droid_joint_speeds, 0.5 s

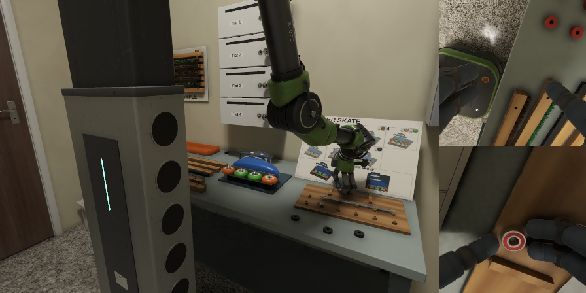R joints 23 11 66 39 -59 107, 535 -348 10, 0 0 -100, -82 -57 0, 23, tips 0 -21 129, 12 20 130, -12 20 131. L joints 75 -16 120 35 -84 121, 219 500 165, 0 0 -100, 97 23 0, 65, tips 0 42 146, 12 -40 147, -12 -41 146. Torso joints 710. Base. Camera -413 -450 426, 79 55 -26, 57 -82 -3

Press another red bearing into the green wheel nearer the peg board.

[0.00, 0.00, -0.01, 0.00, 0.00, 0.00, 0.89, 0.000, 0.009, 0.001, 0.000, -0.009, 0.002, 0.000, -0.011, 0.001, 0.00, 0.00, 0.00, 0.00, 0.00, 0.00, 0.48, 0.000, 0.000, 0.000, 0.000, 0.000, 0.000, 0.000, 0.000, 0.000, 0.000, 0.000, 0.000, 0.000]
